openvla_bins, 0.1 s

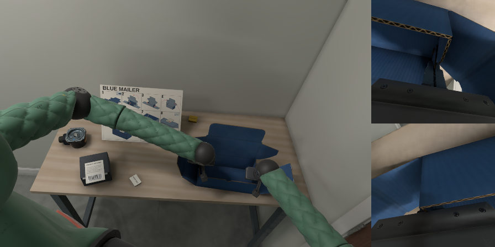R 309 250 1150, -1 34 94, -99 -15 4, 3. L 66 177 1150, -1 30 95, -99 -14 4, 2. Base. Camera 1882, 7 -66 -75

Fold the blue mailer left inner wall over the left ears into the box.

128 128 128 128 128 128 4 128 128 129 128 129 127 60 128 128 128
